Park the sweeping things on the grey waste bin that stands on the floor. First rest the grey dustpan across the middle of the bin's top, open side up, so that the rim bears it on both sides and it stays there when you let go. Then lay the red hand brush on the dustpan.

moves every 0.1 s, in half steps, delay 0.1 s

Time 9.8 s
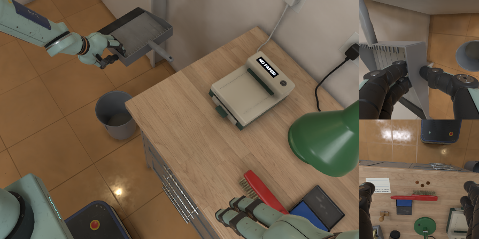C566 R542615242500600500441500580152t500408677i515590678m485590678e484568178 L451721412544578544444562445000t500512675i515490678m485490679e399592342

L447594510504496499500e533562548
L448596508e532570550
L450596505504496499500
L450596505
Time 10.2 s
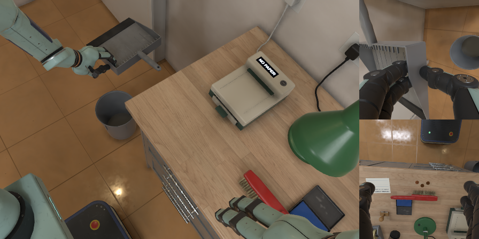C566 R542615242500600500441500580152t500408677i515590678m485590678e484568178 L440742415543578546445563445000t500512675i515490678m485490679e404607353

L453598502
L455598500502496498500
L456600498
L457600493504498499500e501596539
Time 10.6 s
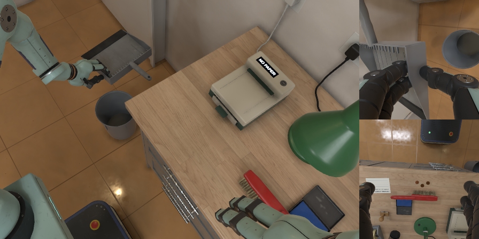C566 R542615243500600500441500580152t500408677i515590678m485590678e484568178 L430763415543578547447563444000t500512675i515490678m485490679e404625364

L461600490504498499500e501598533
L465600490504496499500t500483493i500523488m500523487
L466604487
L470604484503496497500
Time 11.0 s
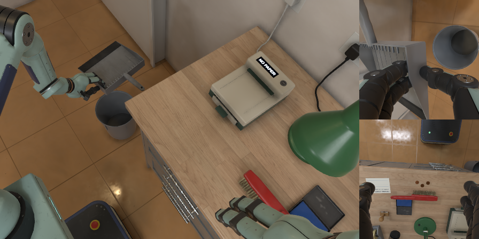C566 R542615242500600500441500580152t500408677i515590678m485590678e484568179 L422785414542577548448564444000t500512675i515490678m485490679e403647370

L473604479
L478602476
L484600473502498500500e498604498
L488598472502496500500e500602492
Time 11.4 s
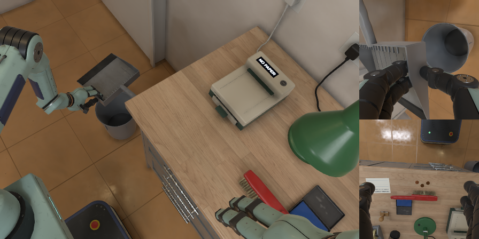C566 R542615243500600500441500580152t500408677i515590678m485590678e484568179 L417808410542576549449565443000t500512675i515490678m485490678e400669372

L493592471504496499500e497594488
L497580470e497582486
L502568471502498500500e497568486
L505554476502498500500
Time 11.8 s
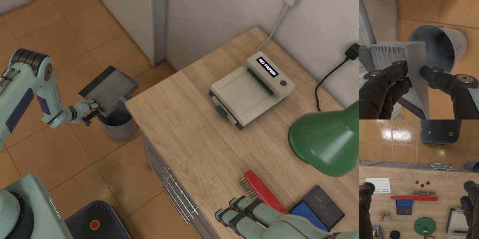C566 R542615243500600500441500580152t500408677i515590678m485590678e484568179 L415827403541576550450565443000t500512675i515490678m485490678e400688369

L505532485
hold
hold
hold
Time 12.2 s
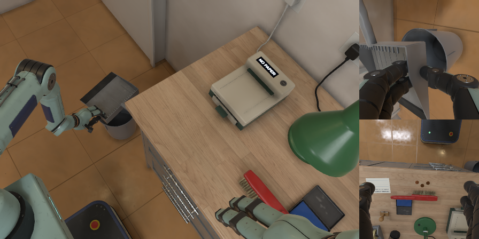C566 R542615243500600500441500580152t500408677i515590678m485590678e484568179 L416833401540576551451565442000t500512675i515490678m485491678e400692368

L501526504500500500500
L502554508498500502500
L501570504497500505500
L500568502497500505500
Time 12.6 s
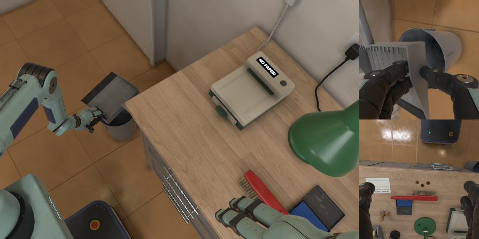C566 R542615243500600500441500580152t500408677i515590678m485590678e484568179 L417841402539577549450563441000t500512675i515491678m485491678e400700365

L500562500
L500554500498500502500
L500546500498500502500
L500538500498500502500
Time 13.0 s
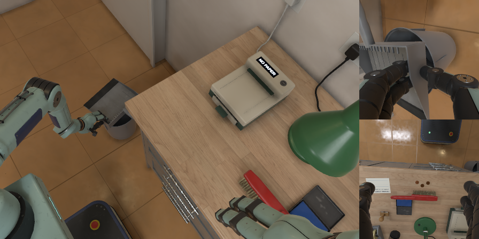C566 R542615243500600500441500580152t500408677i515590678m485590678e484568179 L417854402538580547448560440000t500512675i515491678m485491678e400711359

L498528498
L500518500498500502500t500487495i500517491m500518491
L500510500t500496498i500506497m500506497
L500502502502500500500t500501500i500499500m500499500
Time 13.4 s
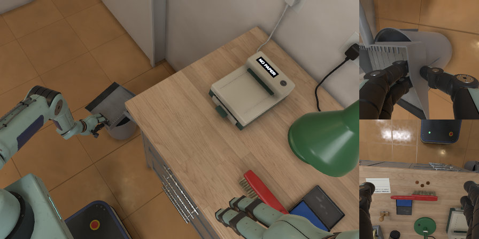C566 R542615243500600500441500580152t500408677i515590678m485590678e484568179 L417860402536582545446558438000t500512675i515490678m485491678e400716357

hold
Lt500501500
Lt500501500i500500499m500500499
Lt500502499i500498499m500498499
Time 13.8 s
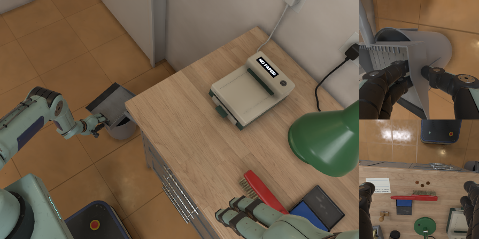C566 R542615242500600500441500580152t500408677i515590678m485590678e484568179 L416860402536581546447558439004t500515676i515488679m485489679e400716357

L500500498t500507500i500491499m500491499
Lt500512500i500486499m500486499
Lt500513501i500487500m500487500
Lt500507501i500492501m500492501
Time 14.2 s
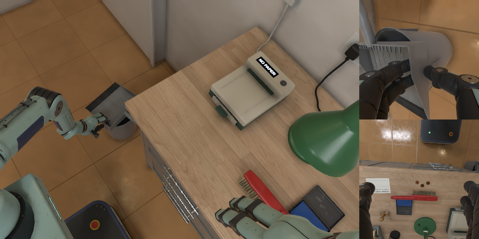C566 R542615242500600500441500580152t500408677i515590678m485590678e484568179 L416860402536581546447559439022t500524676i515479677m485479677e400716357

Lt500501501
L500486500t500501500i500498500m500498500
L500462500
L511440502t500501500e521438528
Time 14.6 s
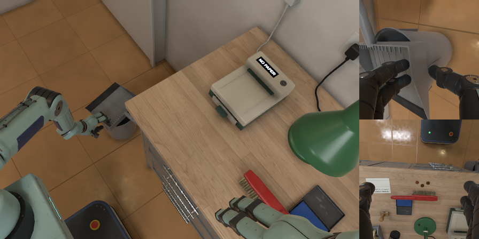C566 R542615243500600500441500580152t500408677i515590678m485590678e484568179 L416858402536581546447559439032t500528677i515474678m485474678e400712359

L525426501498502498500i500499500m500499500e529424530
L545424500495504497500t500503500i500496500m500496500
L568428501493504497500t500507500i500493500m500493500
L584430501493504495500t500510500i500490500m500490500
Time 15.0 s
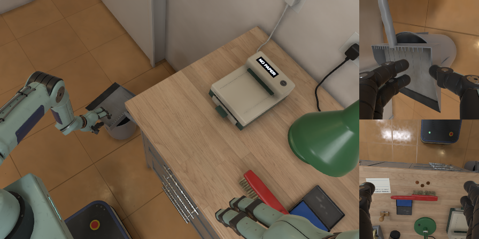C566 R542615242500600500441500581152t500408677i515590678m485590678e484568178 L423843402538581544446558439036t500530677i515471678m485471678e408696364

L589430502493506495500t500510500i500489500m500489500
L585428503493506495500t500507500
L581424504493506495500
L579422505491506496500
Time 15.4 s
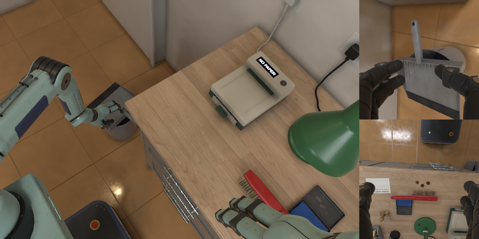C566 R542615242500600500441500581152t500408677i515590678m485590678e484568178 L441827402542582539446557438058t500541677i515460678m485460678e416680366

L577420507491506496500
L574416508493506495500e522422499
L569414507493506495500e518420496
L567412507491506498500
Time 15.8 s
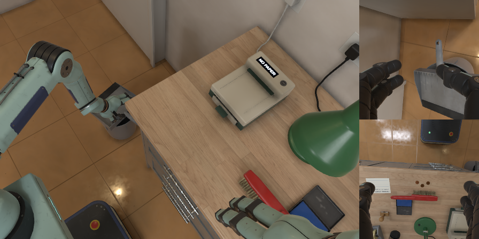C566 R542615242500600500441500580152t500408677i515590678m485590678e484568179 L458810403546583532445555437060t500542677i515459678m485459678e421663366

L564408510491506498500
L559406509493506495500
L553404508493506495500
L549406509491506496500
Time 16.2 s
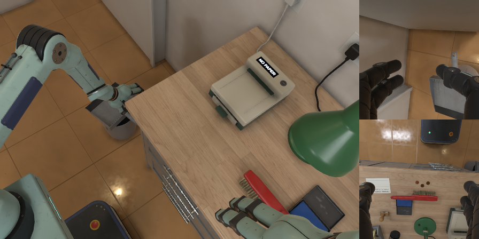C566 R542615242500600500441500580152t500408677i515590678m485590678e484568179 L471790405549583526444553436060t500542677i515459678m485459678e419646365

L543410509491506496500
L535420509493504497500
L524438505496504499500
L516458500496504499500
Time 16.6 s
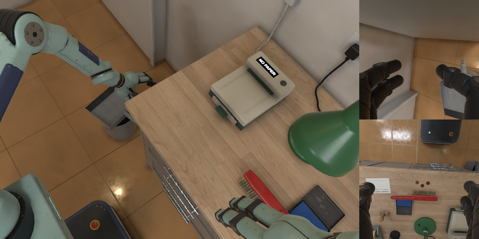C566 R542615242500600500441500580152t500408677i515590678m485590678e484568179 L480772406551584520443551436060t500542677i515459678m485459678e407636367

L511468502
L511468504497502497500
L513464501e423522515
L509460504498502498500e435518511
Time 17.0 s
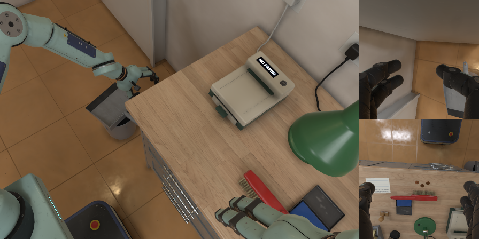C566 R542615242500600500441500581152t500408677i515590678m485590678e484568179 L482765407552584518442550436060t500542677i515459678m485459678e393639370

L517440504495502497500e449502503
L523420503493504497500e455492500
L525404503493506497500e458486497
L523396501491506496500
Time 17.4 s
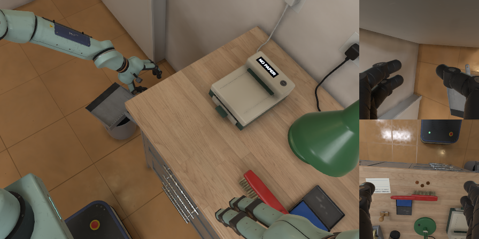C566 R542615242500600500441500580152t500408677i515590678m485590678e484568178 L486750408553583514441549435060t500542677i515459678m485459678e384637370

L520394499491506496500
L520390498491506496500
L519390492491506498500
L514392489491506498500
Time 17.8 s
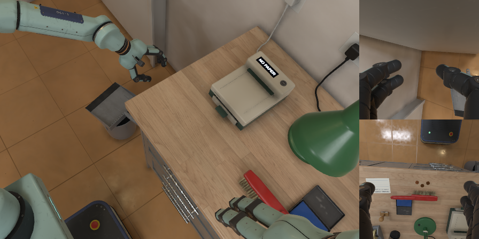C566 R542615242500600500441500580152t500408677i515590678m485590678e484568178 L490727407556583507440546435060t500542677i515459678m485459678e379630367

L513392485491506498500e487466487
L514392480493506497500e491466486
L516396472493506497500
L516398463491506498500
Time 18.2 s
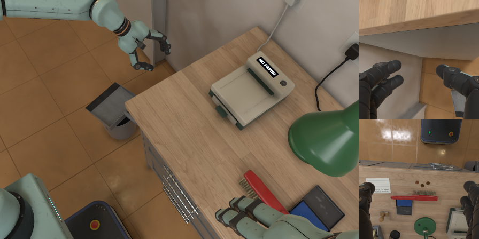C566 R542615243500600500441500580152t500408677i515590678m485590678e484568178 L493704403557582501438544435060t500542677i515459678m485459678e377621364

L518402453491506498500
L523408446491506498500
L529418436491506498500
L533426427491506498500e509470484
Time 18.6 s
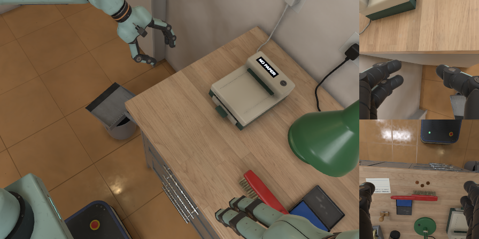C566 R542615242500600500441500580152t500408677i515590678m485590678e484568179 L498684393558581493436541435060t500542677i515459678m485459678e378612359

L537438420491506498500e511476485
L540446415491506498500e517476486
L545456410491506498500e524478486
L551466407491506498500e530482489
